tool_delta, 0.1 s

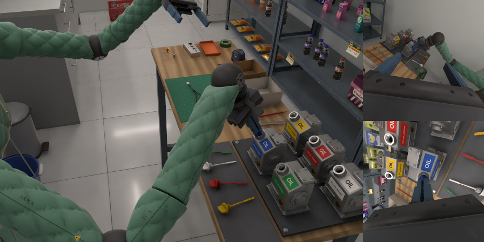R 221 629 771, 49 86 12, -63 44 -65, 4. L 36 412 1059, 46 30 -83, -77 -33 -54, 110. Camera 1630, 0 62 79, 100 0 0

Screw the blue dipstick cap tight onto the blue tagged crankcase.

R500500500500499545496 L500500500500500500500
